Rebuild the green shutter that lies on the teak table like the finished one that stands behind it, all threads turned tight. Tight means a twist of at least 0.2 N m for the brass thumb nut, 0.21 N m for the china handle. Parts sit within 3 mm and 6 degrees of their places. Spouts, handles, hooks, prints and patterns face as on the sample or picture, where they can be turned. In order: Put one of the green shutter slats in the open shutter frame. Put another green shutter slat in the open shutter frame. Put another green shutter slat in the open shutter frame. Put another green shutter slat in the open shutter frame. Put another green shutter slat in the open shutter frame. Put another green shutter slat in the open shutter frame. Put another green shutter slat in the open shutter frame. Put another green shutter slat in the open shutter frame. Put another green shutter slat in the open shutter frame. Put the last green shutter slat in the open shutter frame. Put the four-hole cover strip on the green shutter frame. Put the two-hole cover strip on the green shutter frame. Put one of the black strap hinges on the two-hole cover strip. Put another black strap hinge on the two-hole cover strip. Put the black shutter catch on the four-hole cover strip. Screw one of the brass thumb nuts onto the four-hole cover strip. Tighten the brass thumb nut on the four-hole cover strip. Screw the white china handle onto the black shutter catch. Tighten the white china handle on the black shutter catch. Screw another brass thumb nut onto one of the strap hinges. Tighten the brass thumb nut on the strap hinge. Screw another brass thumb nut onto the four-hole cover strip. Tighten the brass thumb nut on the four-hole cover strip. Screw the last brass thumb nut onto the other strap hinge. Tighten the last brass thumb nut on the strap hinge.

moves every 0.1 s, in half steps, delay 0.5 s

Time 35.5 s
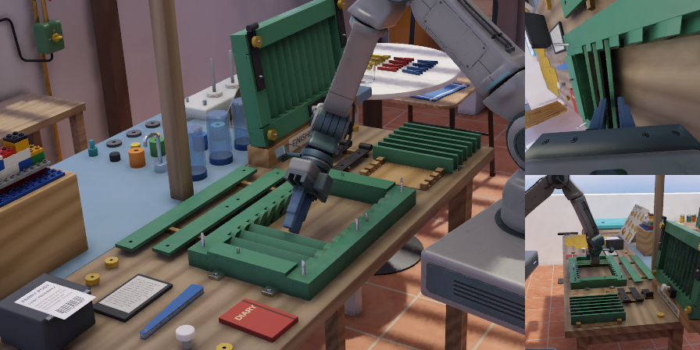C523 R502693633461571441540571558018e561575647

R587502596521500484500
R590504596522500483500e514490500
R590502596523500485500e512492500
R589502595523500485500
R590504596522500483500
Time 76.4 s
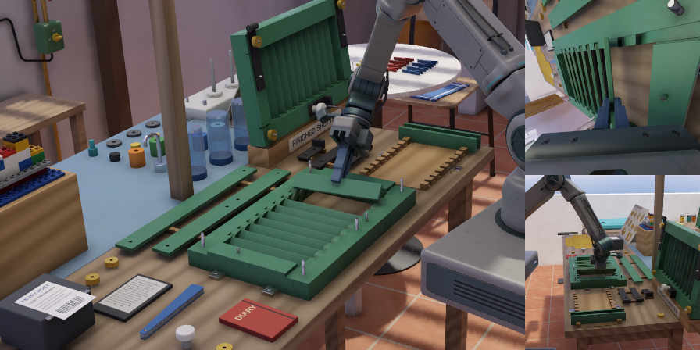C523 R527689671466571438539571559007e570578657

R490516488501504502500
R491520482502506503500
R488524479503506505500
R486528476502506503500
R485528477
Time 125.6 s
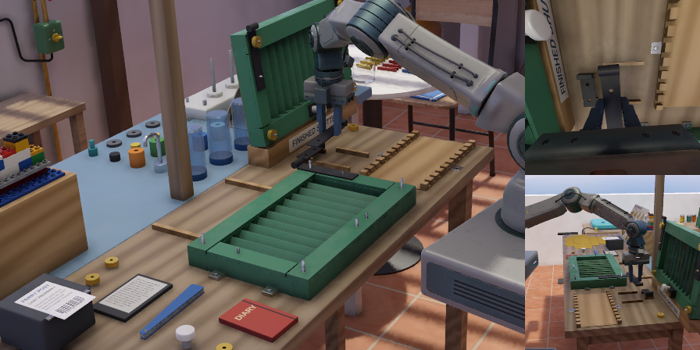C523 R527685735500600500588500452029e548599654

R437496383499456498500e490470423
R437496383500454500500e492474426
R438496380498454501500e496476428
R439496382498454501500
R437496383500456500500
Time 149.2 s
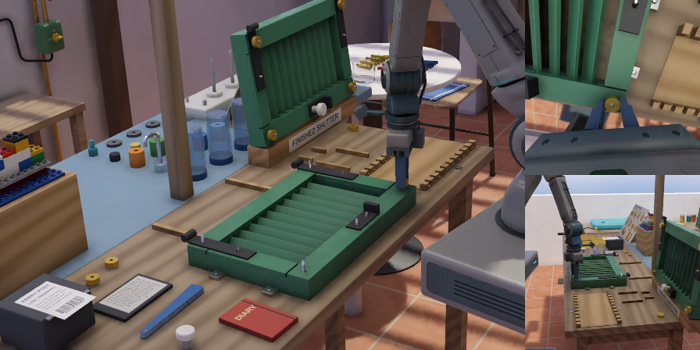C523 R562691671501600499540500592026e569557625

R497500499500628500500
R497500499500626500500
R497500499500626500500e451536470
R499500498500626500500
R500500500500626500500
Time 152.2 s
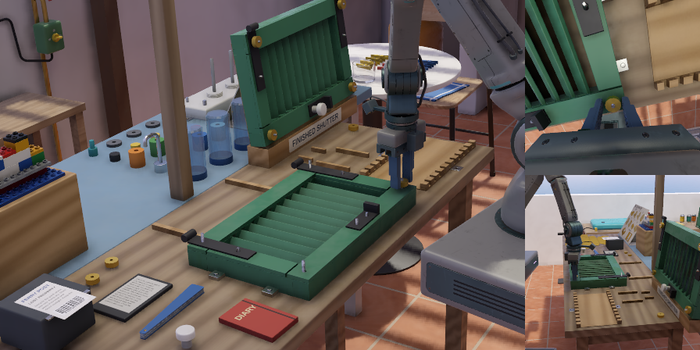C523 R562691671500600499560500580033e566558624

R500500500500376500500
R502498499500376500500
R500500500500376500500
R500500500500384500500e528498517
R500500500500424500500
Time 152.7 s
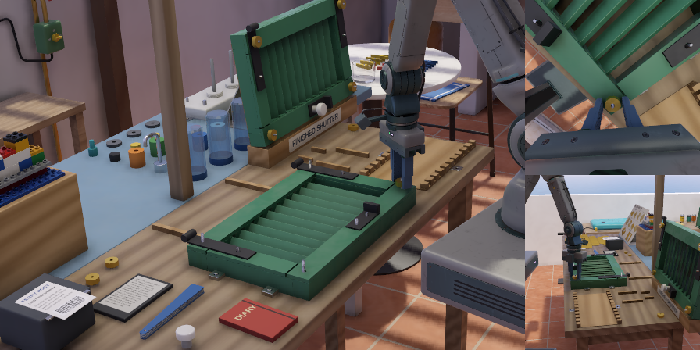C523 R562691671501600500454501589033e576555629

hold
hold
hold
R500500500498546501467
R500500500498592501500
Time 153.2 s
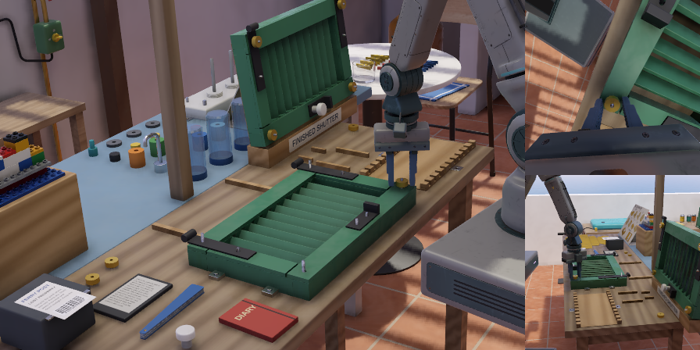C523 R562691671501600500400501499033e584554635

R500500500500614500500e470502479
R500500500500616500500
R500500500500616500500
R500500500500616500500e464504478
R500500500500616500500
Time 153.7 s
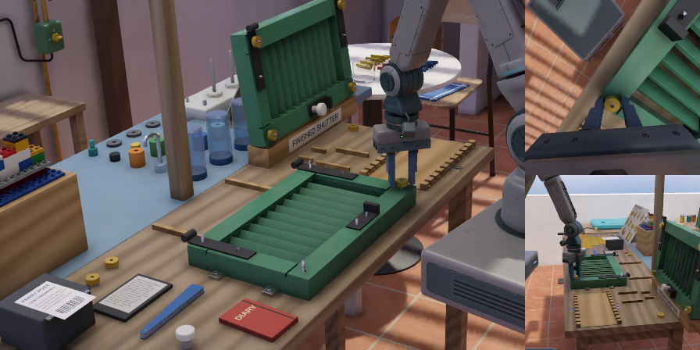C523 R562691671501600500400501497025e585554635

R500500500500616500500
R500500500500614500500
R500500500500614500500
R500500500500616500500e461512473
R500500500500616500500
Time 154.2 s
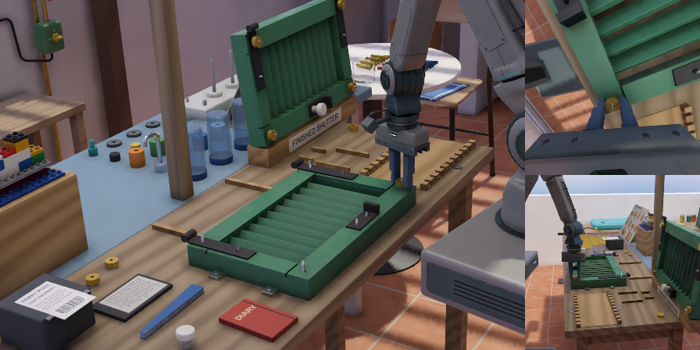C523 R562691671500600500446500584024e577555630

R500500500500616500500
R500500500500614500500
R500500500499614498500e456520474
R500500500500616500500
R500500500500616500500
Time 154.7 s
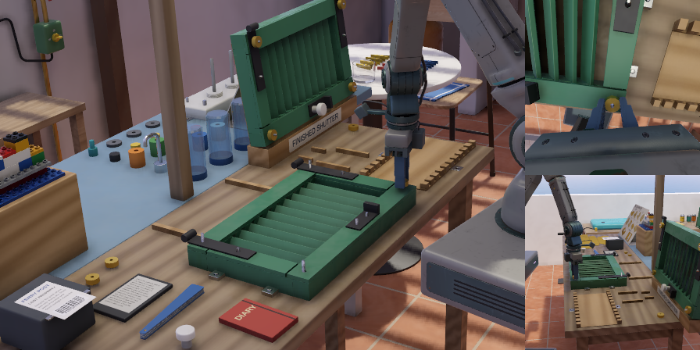C523 R562691671500600500545500589024e568557624

R500500500500616500500e454528473
R499500498500614500500
R499502498499614498500
R499502498500616500500
R499502498500616500500e459536474
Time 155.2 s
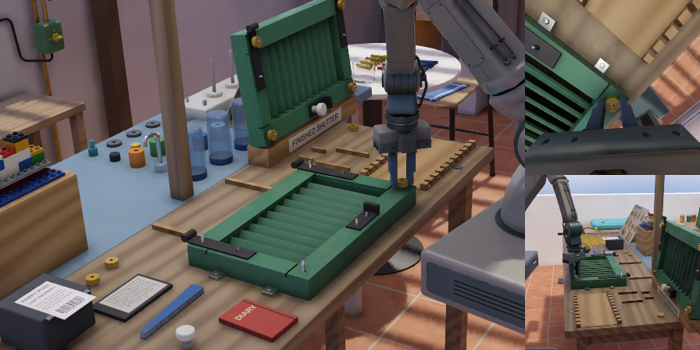C523 R562691671500600500600500506024e558562618

R499502498499616498500
R499502498500614500500
R497502499500614500500e465538480
R497500499500608500500
R497500499500570500500
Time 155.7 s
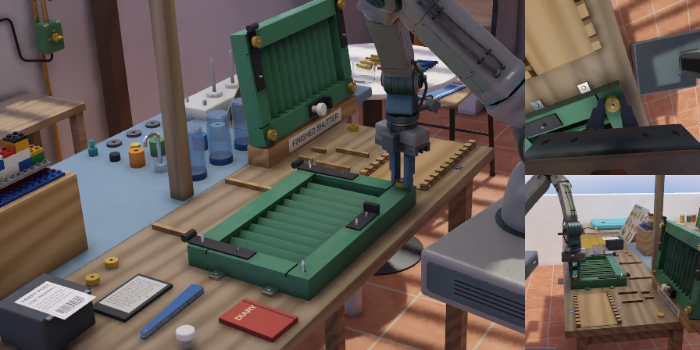C523 R562691671500600500565500424024e547569612

R497500499500520500510
R497500499500454500509e510488508
R500500500500404500500
R503500501498380501500
R504500499500374500500e538464525
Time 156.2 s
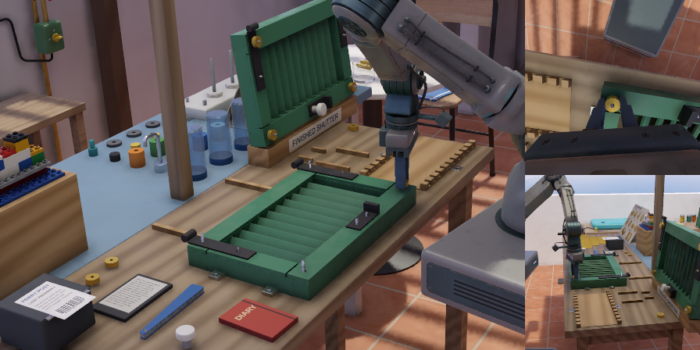C523 R562691671501600500459501409024e538578606

R503500501500374500500
R502500499500374500500
R501500502500376500500
R500500500500374500500e540472524
R500500500500374500500
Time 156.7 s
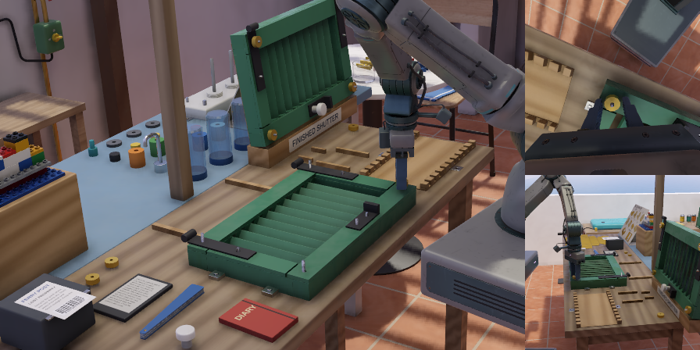C523 R562691671500600500502500400034e542574608

R500500500500374500500
R500498500500376500500
R500498500500376500500
R499500498500376500500e537482524
R500500500500374500500
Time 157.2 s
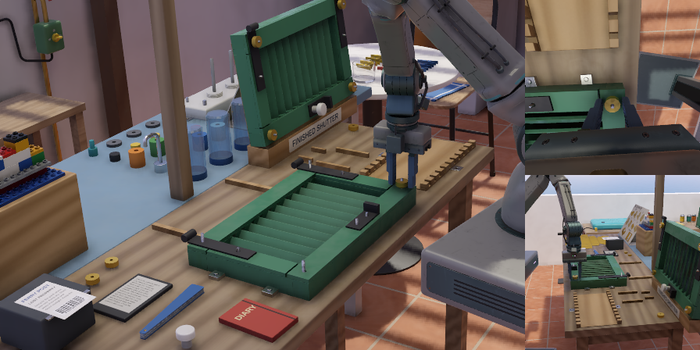C523 R562691671500600500591500459033e553565615

R500500500500374500500
R500500500500376500500
R500500500500376500500
R500500500500376500500
R500500500500376500500e532494520
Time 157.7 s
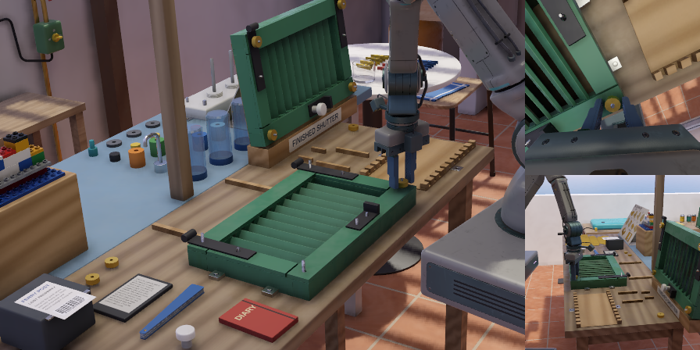C523 R562691671500600500577500564033e564559622

R500500500500376500500
R500498500500374500500
R501498502500374500500
R500500500500376500500e529498519
R499500498500384500500
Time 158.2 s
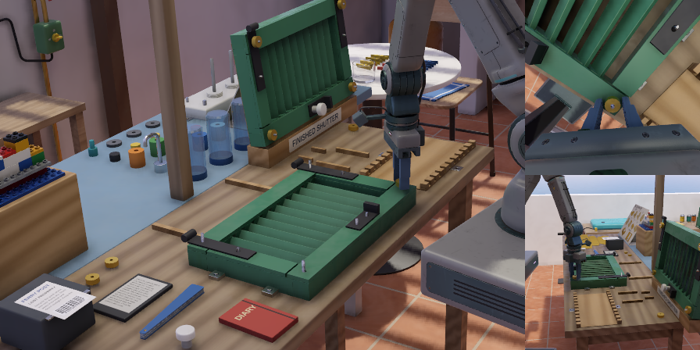C523 R562691671500600500475500597033e574556629

R502500499500426500500
R503500501500470500500
hold
hold
R500500500498548501467
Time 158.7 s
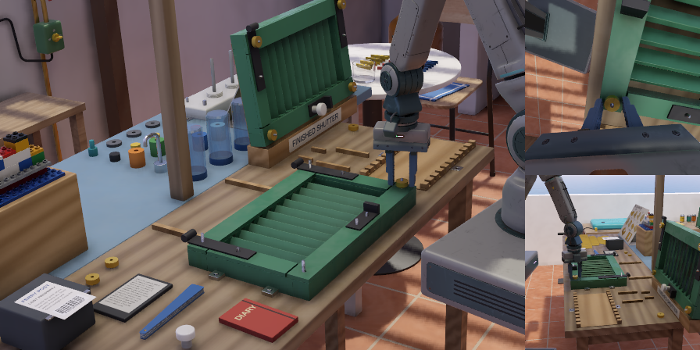C523 R562691671500600500402501520033e583555634

R499500498499594503500
R499500498500616500500
R499500498500616500500
R499500498500616500500
R499500498500616500500e464504478
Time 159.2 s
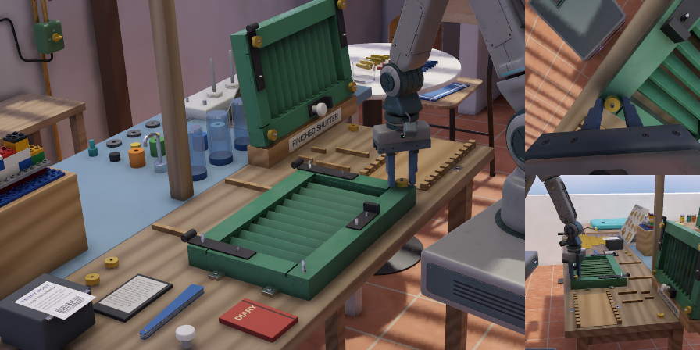C523 R562691671501600500401500486033e585555635

R497500499500616500500
R497500499500614500500
R497500499500614500500
R499500498500616500500
R499500498500616500500e458512473
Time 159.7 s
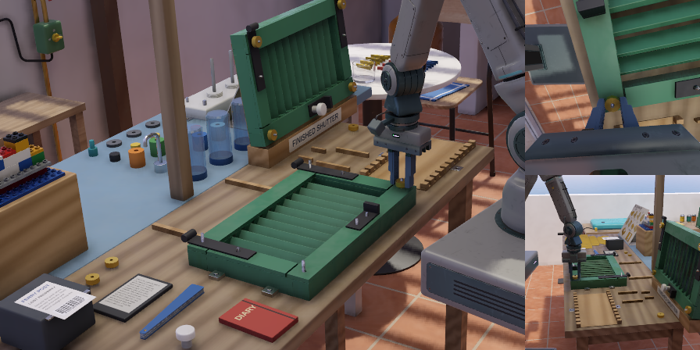C523 R562691671500600500430500572025e579555632

R499500498500616500500
R499500498500614500500
R499500498500614500500
R499500498500616500500
R500500500500616500500e455524472
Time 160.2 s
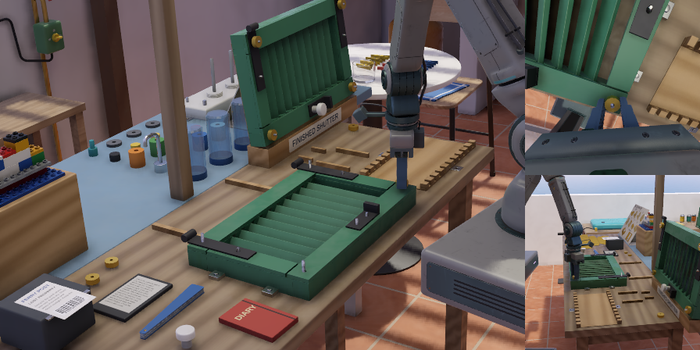C523 R562691671500600500526500596025e571557626

R500500500500616500500
R500500500500616500500
R500500500500616500500
R500500500500616500500e455534475
R499500498500616500500
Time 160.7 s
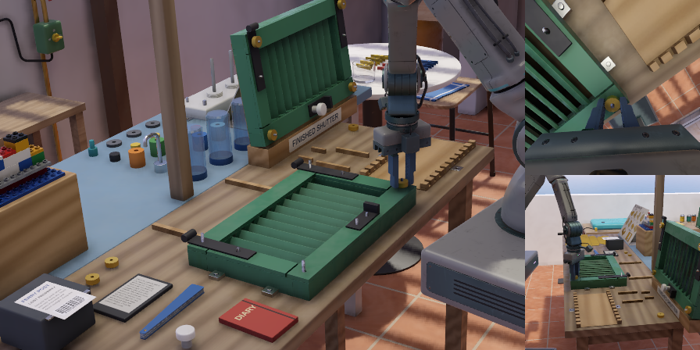C523 R562691671501600500596499526025e561560620

R499500498500614500500
R499500498500614500500e461538478
R500500500500616500500
R499500498500616500500
R499500498500608500500e470536484
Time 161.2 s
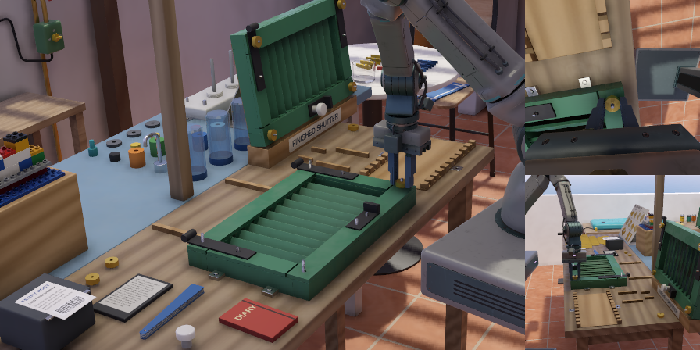C523 R562691671501600500572500430025e550567613

R499500498500570500500
R499500498500520500510
R499500498500454500508
R499500498500402500500e525472517
R501500502498378501500
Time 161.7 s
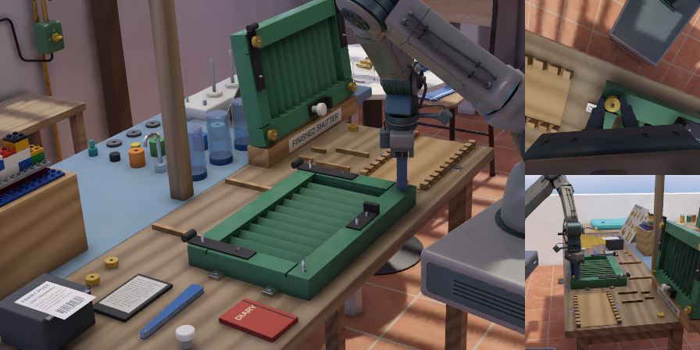C523 R562691671501600500477500403025e540576607

R503500501500376500500
R501500502500376500500
R502500499500374500500e539468522
R501500502500374500500
R502500499500374500500
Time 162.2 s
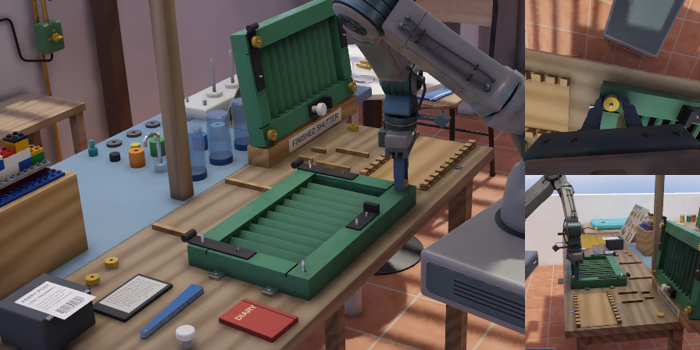C523 R561691671501600500479500402033e540576607

R500498500500374500500
R500500500500376500500
R500500500500376500500e540478524
R500500500500376500500
R500498500500374500500
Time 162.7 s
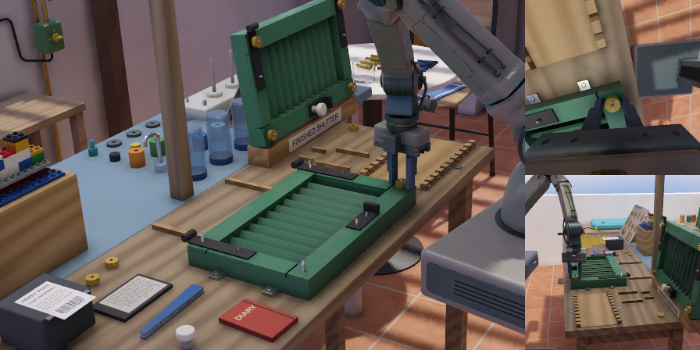C523 R562691671501600500579500439033e550567614

R500498500500374500500
R500500500500374500500
R500500500500376500500e534490523
R500500500500376500500
R500500500500376500500
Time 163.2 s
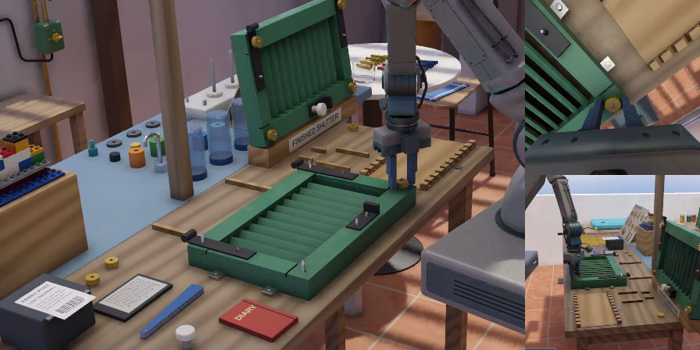C523 R562691671500600500589499545033e562560621

R500500500500376500500
R500500500500376500500
R500498500500374500500
R500500500500374500500e529496519
R500500500500376500500
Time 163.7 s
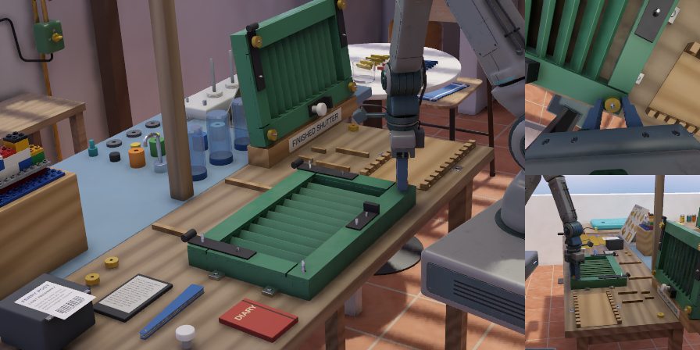C523 R562691671500600500498500600033e572556627

R500500500500384500500
R500500500500426500500
R500500500500472500500
hold
hold
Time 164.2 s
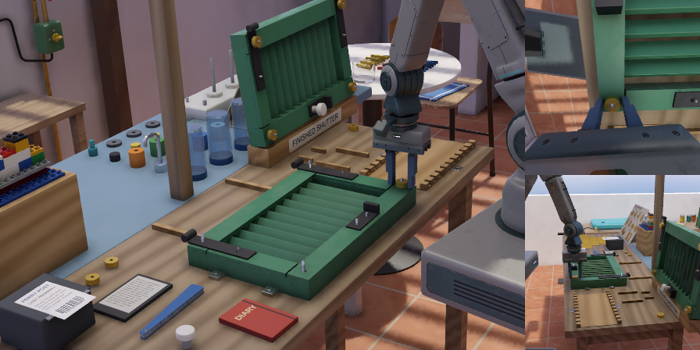C523 R562691671500600500409500541033e581555633

R503500501498550501467
R503500501498600501500e475500483
R500500500500624500500
R500500500502626499500
R500500500500626500500
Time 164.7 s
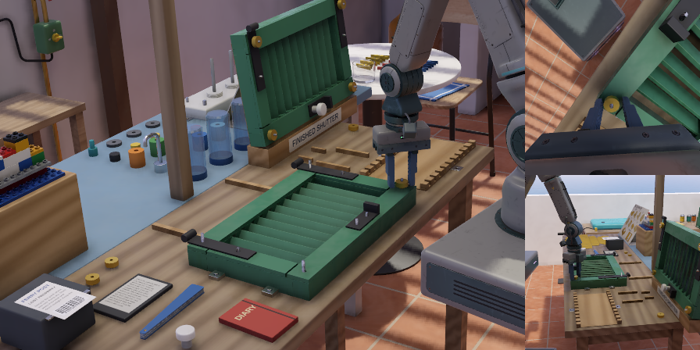C523 R561691671500600500401500487033e585555636

R500500500500624500500
R500500500500624500500e461506473
R500500500500626500500
R500500500500626500500
R500500500499624498500
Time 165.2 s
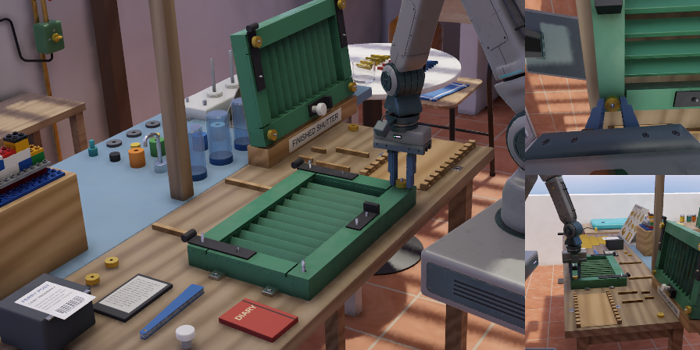C523 R562691671500600500421500561026e580555632

R500500500499624498500
R500500500500624500500e454518470
R500500500500626500500
R500500500500626500500
R500500500500624500500
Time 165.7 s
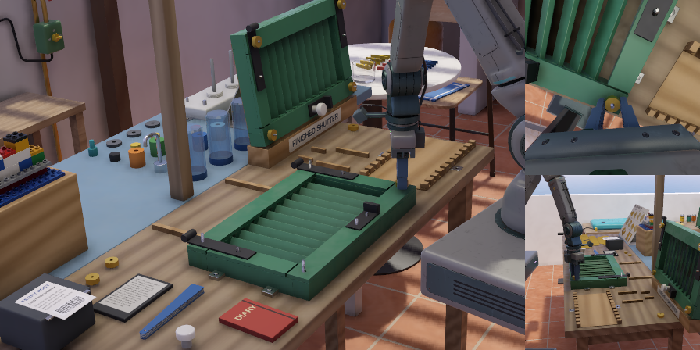C523 R562691671500600500521500598026e571557626

R502500499499624498500e452528471
R502500499499624498500
R502500499500626500500
R502500499499626498500e451536473
R502500499499624498500
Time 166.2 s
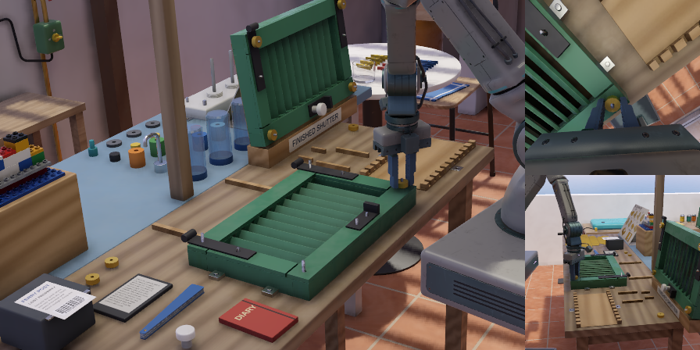C523 R562691671500600500597500523026e560561619

R502500499499624498500
R502500499499626498500e457540475
R502500499499626498500
R502500499499616498500
R502500499499574498500
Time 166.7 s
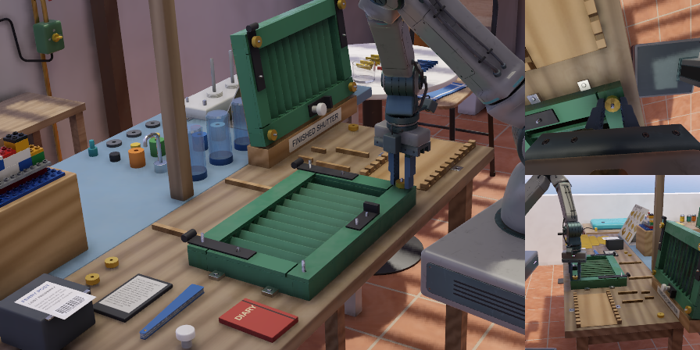C523 R562691671500600500563500423026e548569612

R502500499499522498510e491512494
R502500499499456498507
R500500500500404500500e523474513
R500500500500380500500
R502500499500376500500
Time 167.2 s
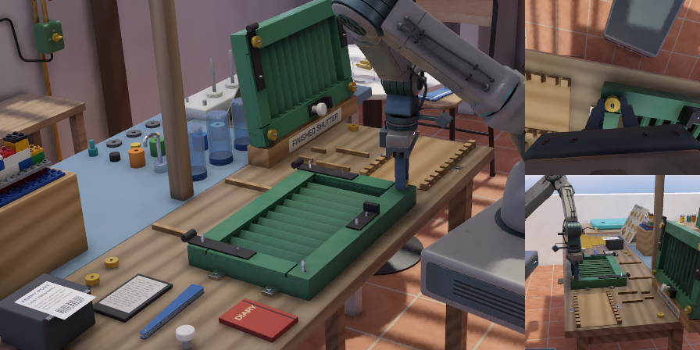C523 R562691671500600500460500408026e538578607

R500500500500374500500e537464524
R501498502500374500500
R500500500500374500500
R500500500500374500500
R501500502500376500500e541472526
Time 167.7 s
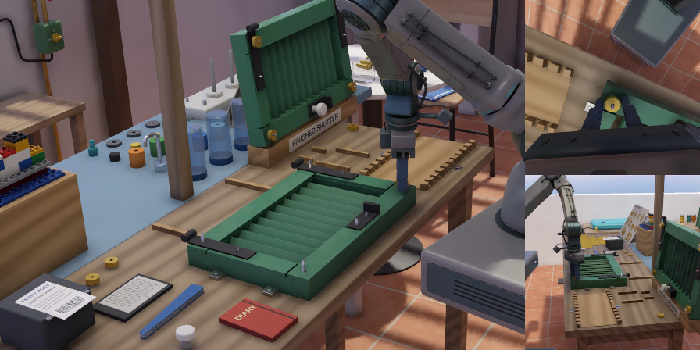C523 R562691671501600500502500400033e541575608

R500498500500376500500
R500498500499374498500
R500498500500374500500
R500500500500376500500
R500500500500376500500e537486524
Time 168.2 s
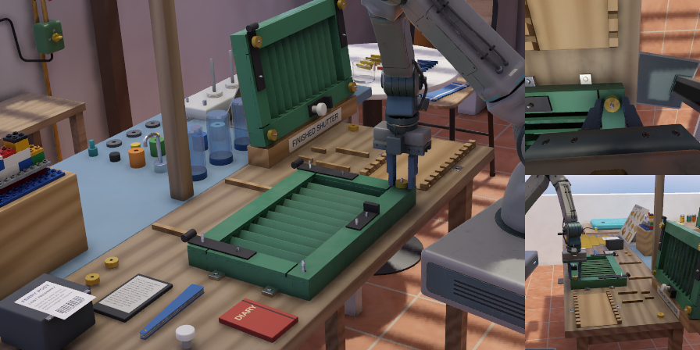C523 R562691671501600500591499459033e553565615

R500500500500376500500
R500500500500376500500
R500500500500374500500
R500500500500374500500
R500500500500376500500e533494521
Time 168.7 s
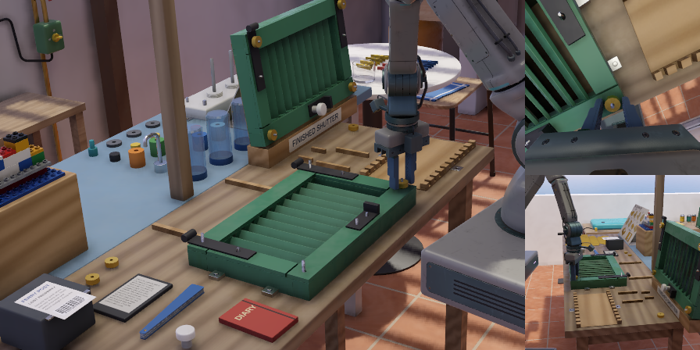C523 R562691671501600501577499564033e564559622

R500500500500376500500
R500498500500376500500
R500498500500376500500
R500500500500376500500
R500500500500382500500
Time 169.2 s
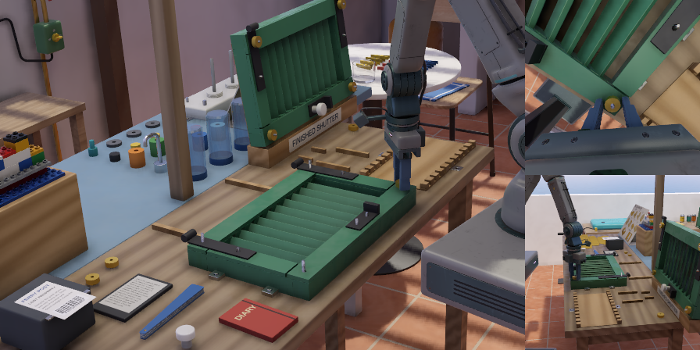C523 R562691671500600500475500597033e574556629

R500500500500424500500
hold
hold
hold
R502500499500550500467
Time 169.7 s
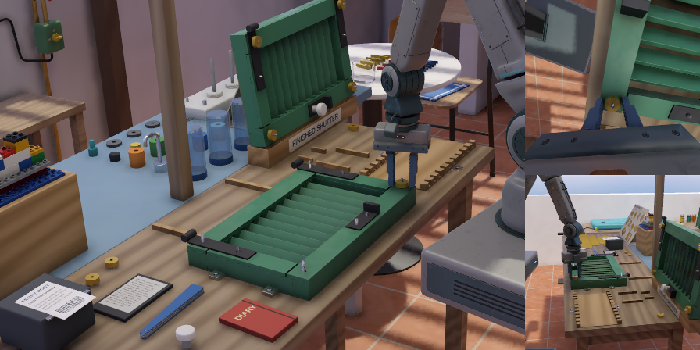C523 R562691671500600500402500520033e583555634

R500500500500600500500
R500500500500624500500
R500500500500624500500e463504476
R500500500500624500500
R500500500500626500500
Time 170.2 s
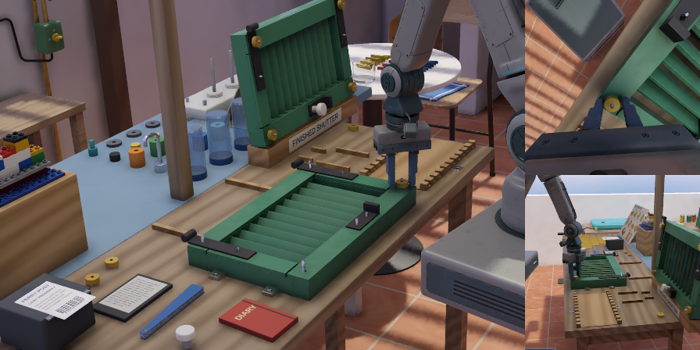C523 R562691671500600500401500487033e586555636

R500500500500626500500
R502500499500624500500e460508476
R502500499500624500500
R502500499500624500500
R502500499500624500500
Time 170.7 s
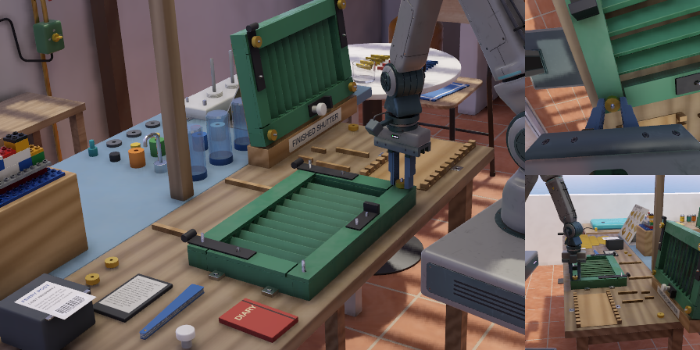C523 R562691671500600500436500577025e578555631

R502500499499624498500e455518472
R502500499499626498500
R500500500500624500500
R500500500500624500500e454524473
R500502500500624500500
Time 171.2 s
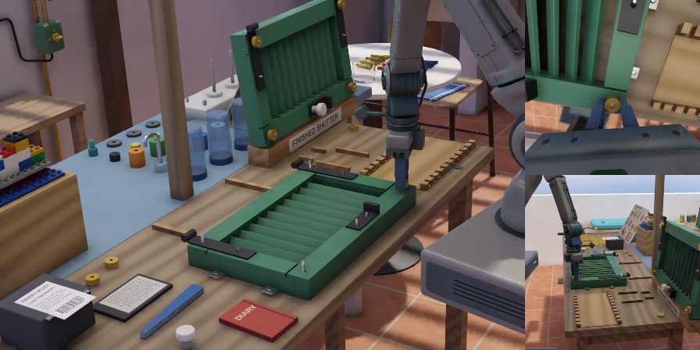C523 R562691671500600500541500591025e569557625

R500502500500626500500
R501502502500626500500e452532471
R503502501499624498500
R503502501499624498500
R502502499501626497500
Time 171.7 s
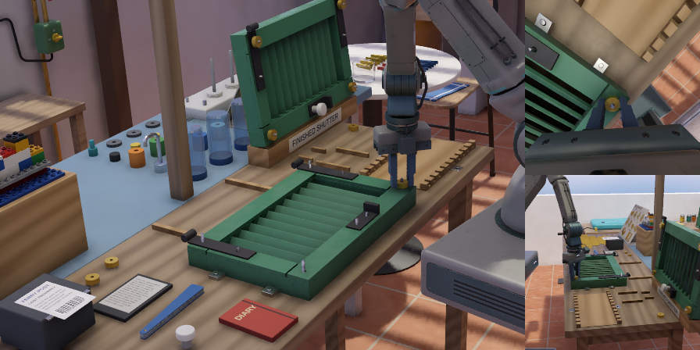C523 R562691671500600500600500503024e558562618

R502502499501618497500e459538474
R502502499500578500500
R502502499500534500500
hold
hold
